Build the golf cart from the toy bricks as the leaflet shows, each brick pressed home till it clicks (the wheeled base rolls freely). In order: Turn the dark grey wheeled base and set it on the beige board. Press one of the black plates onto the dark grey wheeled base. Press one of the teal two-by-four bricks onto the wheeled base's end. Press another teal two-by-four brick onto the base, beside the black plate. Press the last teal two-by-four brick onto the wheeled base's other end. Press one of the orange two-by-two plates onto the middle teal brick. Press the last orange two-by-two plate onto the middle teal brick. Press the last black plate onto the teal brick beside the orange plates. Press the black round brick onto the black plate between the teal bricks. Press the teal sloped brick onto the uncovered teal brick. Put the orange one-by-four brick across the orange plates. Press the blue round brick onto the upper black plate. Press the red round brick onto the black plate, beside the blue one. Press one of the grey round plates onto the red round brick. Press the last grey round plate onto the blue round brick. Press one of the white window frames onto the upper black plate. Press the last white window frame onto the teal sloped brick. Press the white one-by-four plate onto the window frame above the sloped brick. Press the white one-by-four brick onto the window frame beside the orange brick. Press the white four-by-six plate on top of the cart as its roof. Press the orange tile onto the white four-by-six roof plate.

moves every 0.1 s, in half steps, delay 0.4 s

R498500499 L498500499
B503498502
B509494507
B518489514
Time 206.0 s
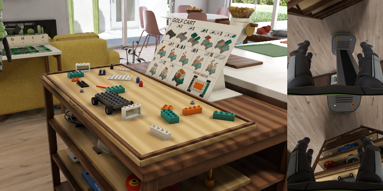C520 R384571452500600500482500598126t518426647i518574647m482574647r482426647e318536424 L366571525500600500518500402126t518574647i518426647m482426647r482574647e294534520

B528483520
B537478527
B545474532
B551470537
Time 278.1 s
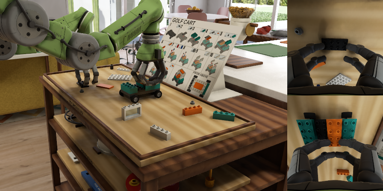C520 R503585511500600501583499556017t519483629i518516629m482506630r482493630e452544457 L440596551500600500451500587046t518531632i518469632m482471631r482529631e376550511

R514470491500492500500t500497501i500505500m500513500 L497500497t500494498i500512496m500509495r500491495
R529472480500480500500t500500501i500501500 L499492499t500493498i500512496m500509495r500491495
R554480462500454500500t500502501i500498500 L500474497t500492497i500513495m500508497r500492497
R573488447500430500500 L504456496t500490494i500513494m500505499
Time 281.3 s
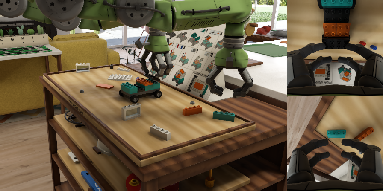C520 R561581473500600500405500530029t519477631i518523630m482523630r482478630e488514446 L509580524500600500446500584046t519532632i518470631m482485628r482515629e432526513

Rt500498502i500502502m500502502r500498502
Rt500488511i500513511m500512511r500487511
Rt500470516i500531517m500531517r500468517
Rt500459514i500540515m500540515r500460515
Rt500462506i500535507m500535507r500465507
Rt500476500i500524500m500524500r500476500
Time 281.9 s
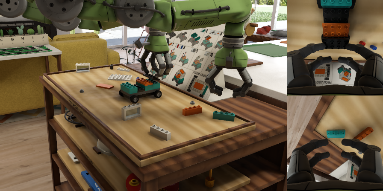C520 R561580473500600500405500530030t519477631i518523630m482523631r482478631e488514446 L509580524500600500446500584046t519532632i518470631m482485628r482515629e432526513

Rm500512498r500488498
hold
hold
R496512499t500508500i500495500m500495500r500505500 L497482494
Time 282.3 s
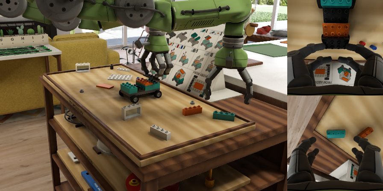C520 R561580473500600500405500530118t519432648i518566648m482566648r482434648e488514446 L508580524500600500446500584046t519532632i518470631m482485628r482515629e432526513

R496528499t500513500i500489500m500489500r500511500 L498470485
R494532500i500489500m500489500r500512500 L502476456
R494528500t500508499i500490499m500490499r500511499 L505494429
R496516499t500505499i500497499m500497499r500504499 L508508415
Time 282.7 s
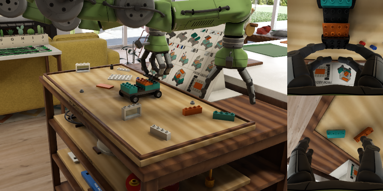C520 R561580473500600500405500530126t519426647i518574647m482574647r482426647e488514446 L508580524500600500446500584046t519532632i518470631m482485628r482515629e432526513

Ri500496500m500496500r500504500 L507518412
Rt500496501i500497501m500496501r500504501 L508530415
Rt500501501i500488501m500488501r500512501 L507540422i500508497m500501499r500499499
Rt500501500i500498500m500498500r500501500 L505552442t500494498i500509497m500502499r500497499
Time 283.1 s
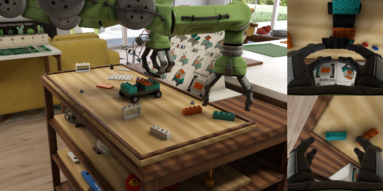C520 R561588473500600500405500530104t519440647i518560647m482560647r482441647e488515446 L510577513500600500446500584046t519532632i518470631m482485628r482515629e433524507

R494498500t500505500i500496500m500496500r500504500 L500562465t500493497i501510496m500503498r500496498
Rt500501499i500504499m500505499r500494499 L498554485t500492497i501511496m500504499
L497538497t500491496i501513495m500504498r500496498
L496518502
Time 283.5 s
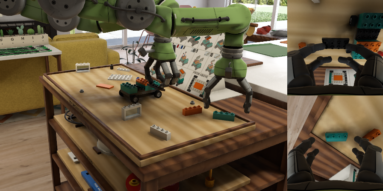C520 R561588472500600500405500530101t519440647i518556647m482556647r482445647e488515446 L512583498499600501446499584046t519532632i518470631m482485628r482515629e435525500

Rr500498500 L496506502t500492497i501512496m500501500r500499500
Ri500501500 Lt500495498i501508497m500496502r500504502
Lt499496498i501506498m500495503r500506503
Li501506498r500505502
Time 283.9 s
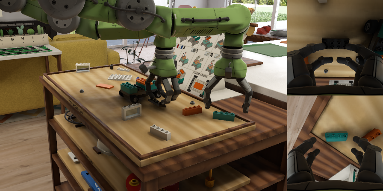C520 R561588473500600500405500530096t519443647i518555647m482555647r482445647e488515446 L513594493499600500446499584046t519532632i518470631m482488627r482512627e436526498

Li501506498
L496496502i501506498m500499500
Lt500497499i500504499m500501499r500499499
L496496502t500493499i500508499m500503499r500496499
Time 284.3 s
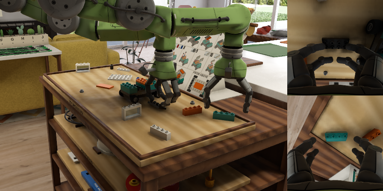C520 R561588473500600500405500530097t519443646i518557647m482557646r482443647e488515446 L513595493500600500446500584046t518532631i518470631m482486628r482514628e436526498

Lt500492501i500503502m500496502r500504502
Li500503502
Lt500499501i500499501m500497502r500503502
Lt500498499i500504498m500504498r500496498
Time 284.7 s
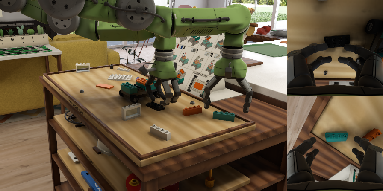C520 R561588473500600500405500530098t519443646i518557647m482557646r482443647e488515446 L513595493500600500446500584036t518528629i518475629m482485628r482515628e435526498

Lt500499500i500502500m500499500r500501500
Lr500502501
hold
Lm500498501
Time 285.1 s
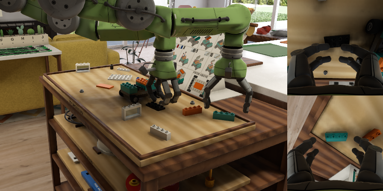C520 R561588473500600500405500530098t519443646i518557647m482557646r482443647e488515446 L513595493500600500446500584025t518520630i518479630m482482630r482518630e436526498

Rt500504500i500497500m500496500r500503500 L494496500500498500500t501503500i500496500m500496500r500504500
R493500502t500510500i500491500m500490500r500509500 L490490502500492500500t501509501i500491501m500490501r500510500
R492502503500502500500t500512500i500488500m500487500r500512500 L486486503500486500500t500514502i500486502m500485502r500515502
R492506503t500502501i500495501m500495501r500505501 L485494505500484500500t500512504i500486505m500486505r500514505
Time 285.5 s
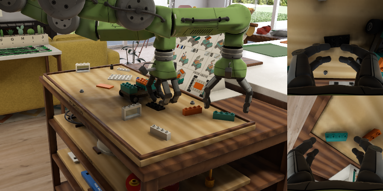C520 R561588473500600500405500530098t519443646i518557647m482557646r482443647e488515446 L513595493500600500446500584022t518519630i518481630m482482630r482518630e436526498

R493510505t500511500i500480499m500480499r500520499 L487500505499486499500t500508503
R493514502t500497500i500497500m500498500r500504500 L490504502t500503502
R494510500t500499500 L493500502500498500500i500499501
R496510499t500499500m500506500
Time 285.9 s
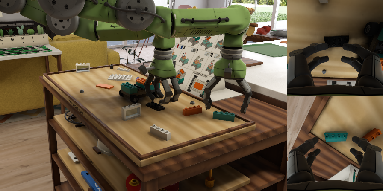C520 R561589473500600500405500531079t519453646i518548647m482547646r482452647e488516447 L512593493500600500441500580042t519530632i518471632m482471632r482529632e434528499

R496506499i500503500 L497498500
Lt500501501
Rr500499500
hold
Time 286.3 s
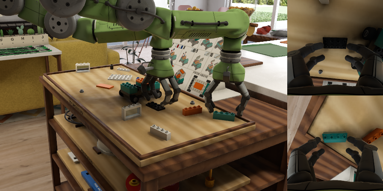C520 R560592473500600500405500531072t519453647i518541647m482541647r482459647e488516447 L510594494500600500437500577054t519535634i518464635m482465635r482535636e433530499

hold
hold
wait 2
R493496499
hold
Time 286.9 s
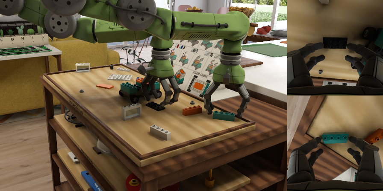C520 R561593473500600500405500531072t519456647i518544647m482544646r482456647e489516447 L511594493500600500437500577055t518536636i518465635m482465635r482535636e433529499

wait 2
Rt500503500i500497500m500497500r500503500 L496500502
R494498500t500509500i500491500m500491500r500509500 L496504502
Rt500512500i500488500m500488500r500512500 L496506502
Rt500512500i500488500m500488500r500512500 L496504499
Rt500499500i500501500m500488500r500512500 L496502499
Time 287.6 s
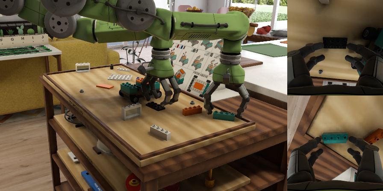C520 R560593473500600500405500531072t519456647i518544647m482544646r482456647e489516447 L511594493500600500437500577055t518536636i518465635m482465635r482535636e433529499

R493496499t500506498i500489498m500493498r500509498 L496502502
R490486499t500519495i500470492m500478493r500525492
R490474499t500532490i500456484m500466485r500541483
R491470498t500535488i500453481m500466484r500541481
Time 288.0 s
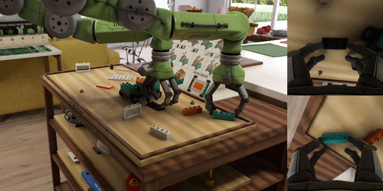C520 R561593474500600500405500531059t519463647i518539647m482532647r482465647e489516447 L511595493500600500437500577055t518536636i518465635m482465635r482535636e433529499

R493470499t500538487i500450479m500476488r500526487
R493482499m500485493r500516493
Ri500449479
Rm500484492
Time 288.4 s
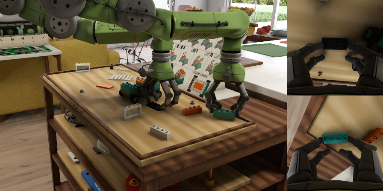C520 R561591474500600500405500531057t519464646i518537646m482512641r482486641e488516447 L511596494500600500437500577055t518536636i518465635m482465635r482535636e433530499

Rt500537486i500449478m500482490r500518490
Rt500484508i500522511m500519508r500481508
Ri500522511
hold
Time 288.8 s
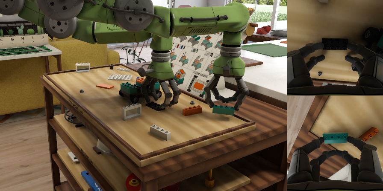C520 R560587473500600500405500531009t519486641i518511640m482505639r482495639e488516447 L511596494500600500437500577055t518536636i518465635m482465635r482535636e433529499

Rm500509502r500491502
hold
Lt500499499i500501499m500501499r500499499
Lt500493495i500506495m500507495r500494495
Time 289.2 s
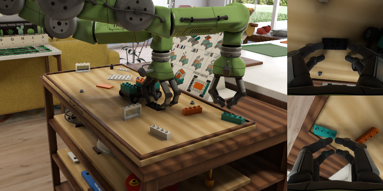C520 R560587474500600500405500531015t519482645i518513643m482515645r482485644e488516447 L511596494500600500437500577055t518536636i518465635m482465635r482535636e433530499

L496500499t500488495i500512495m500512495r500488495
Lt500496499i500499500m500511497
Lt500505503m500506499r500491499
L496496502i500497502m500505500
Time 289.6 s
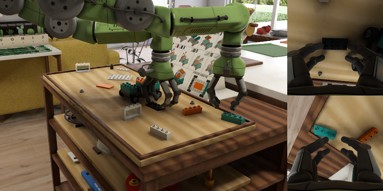C520 R560587474500600500405500531031t519476647i518524646m482524647r482476647e488516447 L511596494500600500437500577055t518535635i518465635m482465635r482535635e433529499

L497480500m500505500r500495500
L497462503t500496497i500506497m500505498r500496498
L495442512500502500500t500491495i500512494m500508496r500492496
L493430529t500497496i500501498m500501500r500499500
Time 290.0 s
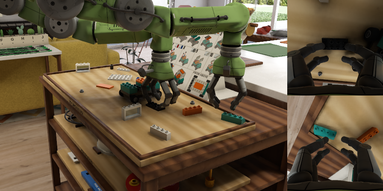C520 R560587474500600500405500531031t519476647i518524646m482524647r482476647e488516447 L510596493500600500437500577048t518531633i518467633m482476631r482524631e433529499

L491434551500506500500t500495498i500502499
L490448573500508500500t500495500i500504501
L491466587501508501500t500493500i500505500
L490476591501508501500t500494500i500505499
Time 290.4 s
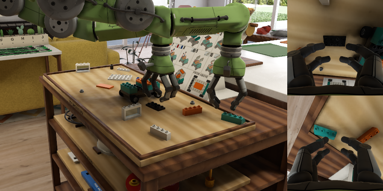C520 R560587474500600500405500531031t519476647i518524646m482524647r482476647e488516447 L511589494500600500437500578044t518531632i518471632m482482629r482518629e433529499

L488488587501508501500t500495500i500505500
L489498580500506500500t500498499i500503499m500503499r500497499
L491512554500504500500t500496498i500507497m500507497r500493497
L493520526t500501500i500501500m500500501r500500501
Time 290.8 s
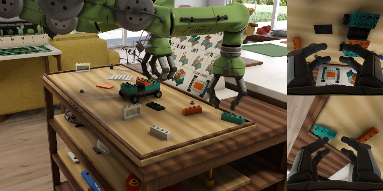C520 R560587474500600500405500531031t519476647i518524646m482524647r482476647e488516447 L509578508501600500441500581033t518524631i518475631m482481630r482519630e432527506

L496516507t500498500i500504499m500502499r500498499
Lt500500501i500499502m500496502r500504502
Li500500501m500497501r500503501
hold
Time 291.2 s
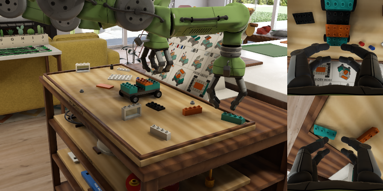C520 R560587474500600500405500531031t519476647i518524646m482524647r482476647e488516446 L508579524500600500445500583022t518519629i518481629m482485629r482515629e432527513

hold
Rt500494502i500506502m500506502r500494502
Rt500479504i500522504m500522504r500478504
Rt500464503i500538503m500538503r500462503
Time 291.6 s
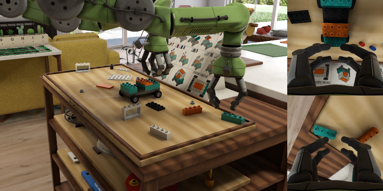C520 R560587473500600500405500531031t519476647i518524646m482524647r482476647e488516446 L508580525500600500445500583021t518519630i518481630m482483630r482517630e432527513

Rt500459499i500543499m500542499r500458499
Ri500532496m500532496r500468496
Rt500483496m500517496
Rt500492498
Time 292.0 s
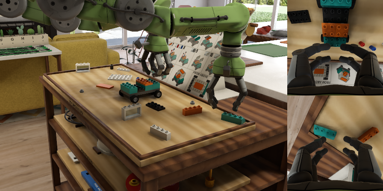C520 R560587474500600500405500531056t519464650i518535650m482536650r482464650e488516447 L508580525500600500445500583022t518519630i518481630m482481631r482519631e432527513

Rr500498499
Rt500499499
R490492502t500509500i500495500m500495500r500505500 L490498507500504500500
R478484507500504500500t500513500i500490500m500490500r500510500 L478496526500512500500
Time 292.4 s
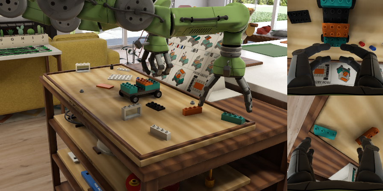C520 R560587474500600500405500531126t519426647i518573647m482573647r482427647e488516447 L508580525500600500445500583022t518519630i518481630m482481631r482519631e432527513

R454482515500510500500t500512500i500489500m500489500r500511500 L465494550500522500500
R429488524500516500500t500509499i500490499m500490499r500510499 L454490571500536500500
R414494532500524500500t500506499i500490499m500490499r500510499 L443490586500550500500
R407498537499530501500t500505500i500489500m500490500r500511500 L440490592500560500500
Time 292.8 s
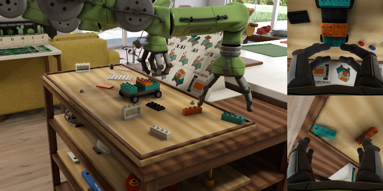C520 R560586474500600500405500531125t519430647i518571647m482571647r482429647e487516446 L507580526500600500447500585022t518519630i518481630m482481631r482519631e431527514

R404502537499534501500t500505500i500488500m500489500r500512500 L440492592500568500500
R404504537500536503500t500506500i500488499m500488500r500512499 L443492592501574501500
R407504537500536503500t500507500i500488495m500489496r500512495 L443492592501576501500
R407504537500536503500t500508500i500488489m500489491r500512489 L442490590501580501500
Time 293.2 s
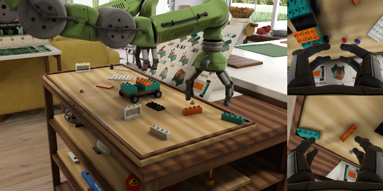C520 R543584480501600500412501547097t519443646i518556647m482556647r482444646e472529447 L496578544501600500479500598022t518519630i518481630m482481631r482519631e423531522

R411510535499532501500t500508500i500494494m500493493r500506494 L442490590501582501500
R416524532499524501500t500509496i500496493m500495493r500504493 L442490590501582501500
R437536524500516503500t500509492m500497495 L442492590501580501500
R465540511500508503500t500507492 L443492592500578500500
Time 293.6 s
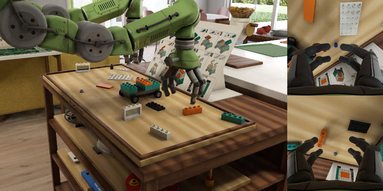C520 R526585487501600500424501566077t519449646i518542644m482543645r482458644e462536447 L486577561501600500527500596022t518519630i518481630m482481631r482519631e418530528

R489534503t500505493 L444490590501574499500
R497518500t500503499i500497499m500497499r500503499 L444490590503570500500
Rt500504501i500492498m500492498r500508498e501504501 L443492589501562501500e484466545
Rt500500499i500500501m500501500r500500501 L443492586501554501500
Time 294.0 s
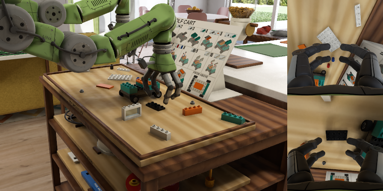C520 R511590493500600500436500577059t519461641i518536636m482536636r482464636e451542447 L474576581500600499576500565022t518519630i518481630m482481631r482519631e412526536

Rt500500497i500502501r500498501 L449500573501542499500
L465512550501526499500
R500500497 L480516528503512500500
Ri500501500r500499500
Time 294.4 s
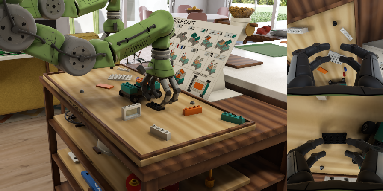C520 R510594493500600500436500577049t519466638i518531634m482531634r482469634e450545446 L461574603500600499599500517022t518519630i518481630m482481631r482519631e407519548

L499502499
hold
L498498496500500500500
hold
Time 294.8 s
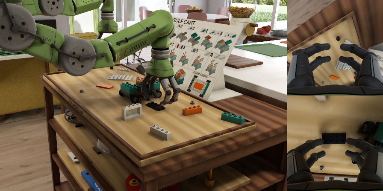C520 R510594494500600500436500577054t519465635i518535635m482535635r482465635e450545446 L456577611500600500600500504022t518519630i518481630m482481631r482519631e405518552

hold
R500500497
R503500497
hold
hold
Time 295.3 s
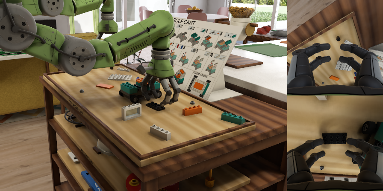C520 R510594493500600500436500577054t519465635i518535635m482536635r482465635e450545446 L456577610500600500600500504022t518519630i518481630m482481631r482519631e405518552

hold
Lt500501501i500499501m500499501r500501501
Lt500510509i500490509m500489509r500511509
Lt500528517i500470517m500470517r500530517
Lt500542515i500455515m500455515r500545515
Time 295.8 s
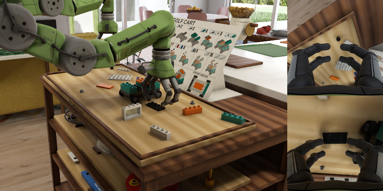C520 R511594493500600500436500577054t519465635i518535635m482536635r482465635e451545446 L456577610500600500600500504022t518519630i518481631m482481631r482519631e405518552

Lt500544507i500459508m500459508r500541508
hold
Lt500515498i500486498m500486498r500514498
hold
hold
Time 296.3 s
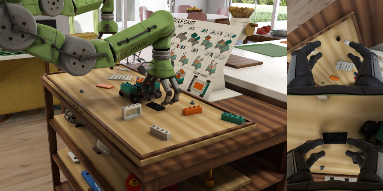C520 R511594493500600500436500577054t519465635i518535635m482536635r482465635e451545446 L456577610500600500600500504103t519559648i518440648m482440649r482560649e405518552

Lt500501500
R498500496500502500500 L503508497t500490500i500505500m500504500r500496500
R498504496500504500500 L508528494t500486500i500511500m500510500r500490500
R498506496 L514544491t500488500i500512500m500511500r500489500
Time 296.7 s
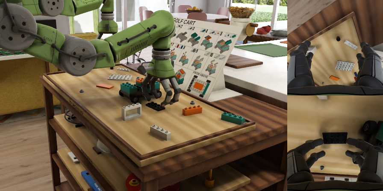C520 R511594493500600500436500577054t519465635i518535635m482536635r482465635e451545446 L456577610500600500600500504126t519574646i518427647m482427647r482573647e405518552

R500506497 L512548492t500492499i500511499m500510499r500490499
R500504497 L507536495t500494500i500511499m500510499r500490499
R499502499 L500520497t500495500i500511500m500511500r500489500
R499502499 Lt500495500i500513500m500512500r500488500
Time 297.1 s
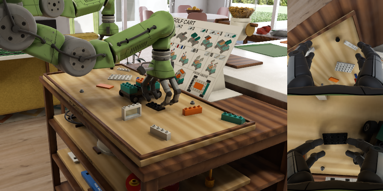C520 R511595493500600500438500578054t519465635i518535635m482536635r482465635e451545446 L457582610500600500600500504109t519562647i518437647m482436647r482565647e406520552

R497500497 Lt500494500i500513500m500512500r500488500
Lt500493500i500512500m500512500r500488500
Lt500492500i500512500m500512500r500488500
Lt500492500i500512500m500512500r500488500
